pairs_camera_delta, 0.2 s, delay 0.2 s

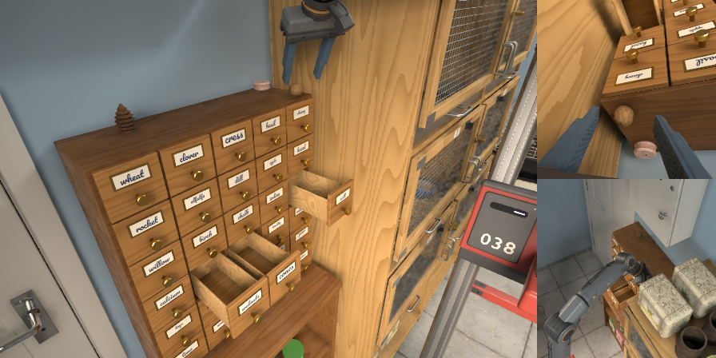R 81 -252 730, -8 45 89, -95 23 -20, 70. Camera 1579, -6 -87 -48

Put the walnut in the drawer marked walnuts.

position x=-6 y=-12 z=+35 rotation rx=+0.9 ry=+1.5 rz=+3.9
